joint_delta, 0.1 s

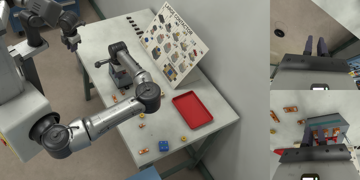R joints 96 21 -100 95 95 -81 -88, 524 -40 101, 0 0 -100, 32 95 0, 18. L joints 114 48 -109 122 103 -81 72, 430 198 175, 0 0 -100, 2 -100 0, 18. Torso joints 232. Base. Camera -124 -655 1188, 48 35 -81, 69 -72 9

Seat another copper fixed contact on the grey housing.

R504502503502503497500510 B500500500
